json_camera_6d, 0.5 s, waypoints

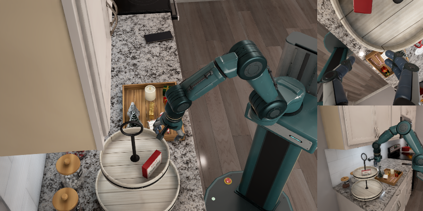R 31 102 1271, -13 54 83, -88 -46 16, 57, tips 0 -36 122, 10 35 123, -10 35 123. Camera 1280, -1 -68 -74
{"arm": {"position": [0.031, 0.102, 1.271], "rotation": [-0.467, 0.708, -0.529, -0.875, -0.456, 0.161], "gripper": 0.057, "thumb": [0.000, -0.036, 0.122], "index": [0.010, 0.035, 0.123], "middle": [-0.010, 0.035, 0.123]}}

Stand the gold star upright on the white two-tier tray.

{"arm": {"position": [-0.005, 0.017, 1.450], "rotation": [-0.182, 0.743, -0.644, -0.983, -0.163, 0.090], "gripper": 0.057, "thumb": [0.000, -0.036, 0.122], "index": [0.010, 0.035, 0.123], "middle": [-0.010, 0.035, 0.123]}}
